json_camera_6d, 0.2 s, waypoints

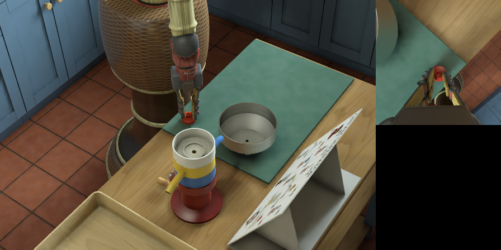R 2 -43 2003, 4 70 72, -99 11 -5, 23. Camera 1444, -4 -70 -71
{"arm": {"position": [0.002, -0.043, 2.003], "rotation": [0.114, 0.708, -0.697, -0.993, 0.108, -0.053], "gripper": 0.023}}

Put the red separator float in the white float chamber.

{"arm": {"position": [0.002, -0.042, 2.002], "rotation": [0.110, 0.710, -0.696, -0.993, 0.101, -0.053], "gripper": 0.009}}
